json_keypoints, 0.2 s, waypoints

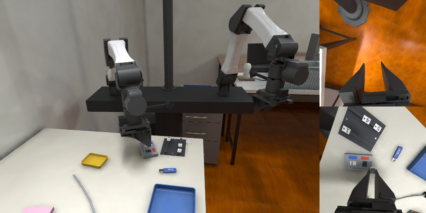R 515 -39 846, 9 5 -99, 93 36 10, 14. L 329 396 898, 0 -1 -100, -36 93 -1, 45. Camera 1102 73 1250, -91 -10 -41, -10 99 -3
{"right": {"points": [503.7, -44.5, 965.2, 498.9, -44.7, 844.1, 530.3, -32.4, 847.6]}, "left": {"points": [328.2, 396.8, 1017.6, 317.0, 426.3, 897.4, 340.1, 365.7, 897.8]}}

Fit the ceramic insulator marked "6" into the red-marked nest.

{"right": {"points": [496.0, -48.2, 948.7, 485.8, -51.0, 828.0, 516.8, -38.9, 829.7]}, "left": {"points": [328.2, 396.7, 1017.6, 317.0, 426.2, 897.4, 340.0, 365.6, 897.8]}}
